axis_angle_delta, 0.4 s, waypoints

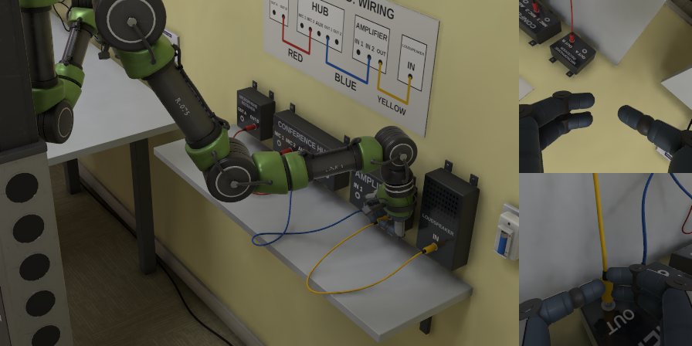R 588 -358 74, 12 52 -84, -4 85 52, 3, tips 0 -9 126, 12 9 129, -12 12 132. L 411 392 257, 72 -22 -66, -23 82 -53, 24, tips 0 22 129, 12 -20 131, -12 -20 131. Base. Camera -493 -1432 1070, 50 71 -50, 82 -57 1

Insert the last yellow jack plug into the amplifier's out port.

right position: 1.5 0.0 0.2; rotation: -0.21 -0.95 -0.25 0.6; gripper: 0.0; thumb: 0.0 2.0 -1.6; index: 0.0 -1.7 -1.2; middle: 0.0 -2.1 -1.5
left position: 0.1 0.0 0.0; rotation: -0.93 0.36 -0.02 0.1; thumb: 0.0 0.0 0.0; index: 0.0 0.0 0.0; middle: 0.0 0.1 0.0
base: 0.0 0.0 0.0
